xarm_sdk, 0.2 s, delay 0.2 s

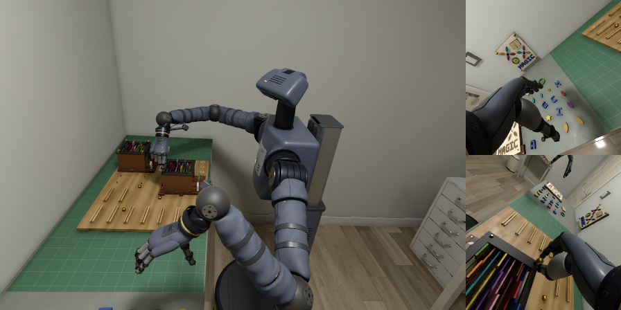R 532 -129 164, 2 6 -100, 0 100 6, 2, tips 15 35 124, 16 60 125, 6 45 63, -10 42 56, -22 42 51. L 407 455 246, 0 0 -100, -100 0 0, 96, tips 15 12 123, 21 -106 124, 4 -106 125, -13 -107 122, -28 -104 102. Base. Camera 306 902 784, -7 -88 -46, -100 4 7
right.set_servo_cartesian([532.5, -129.3, 163.5, 176.4, 1.3, 180.0])
right.set_gripper_position(19)
right.move_thumb(15.1, 35.4, 124.1)
right.move_index(15.6, 60.0, 125.0)
right.move_middle(6.5, 45.1, 62.8)
right.move_ring(-10.0, 42.2, 56.2)
right.move_little(-21.7, 41.8, 51.3)
left.set_servo_cartesian([406.9, 454.9, 245.7, 180.0, 0.0, -90.0])
left.set_gripper_position(850)
left.move_thumb(15.0, 12.0, 123.1)
left.move_index(21.1, -105.6, 124.2)
left.move_middle(4.0, -106.2, 125.3)
left.move_ring(-12.6, -106.9, 121.5)
left.move_little(-28.1, -104.4, 102.2)
base.move(0.0, 0.0, 0.0)

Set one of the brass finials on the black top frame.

right.set_servo_cartesian([531.3, -131.1, 158.2, 176.4, 1.3, 180.0])
right.set_gripper_position(5)
right.move_thumb(16.2, 49.8, 119.3)
right.move_index(17.6, 47.0, 120.3)
right.move_middle(6.4, 45.1, 62.7)
right.move_ring(-10.4, 41.8, 56.7)
right.move_little(-21.0, 40.9, 51.9)
